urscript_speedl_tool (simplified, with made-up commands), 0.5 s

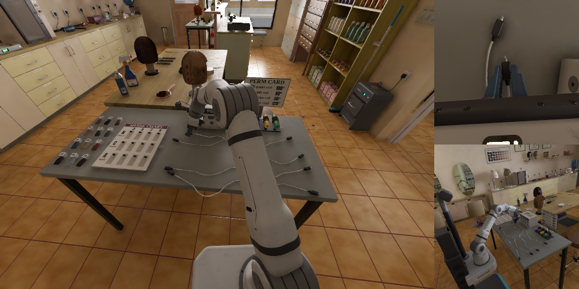R -150 563 673, -35 94 -1, -4 0 100, 13. Base. Camera 609, 0 69 72, 100 0 0

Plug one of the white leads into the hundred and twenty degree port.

speedl(in_tool([-0.025, -0.008, -0.050, -0.25, -0.02, 0.67]), a=5)
rq_move(255)
set_base([0.000, 0.000, 0.000])
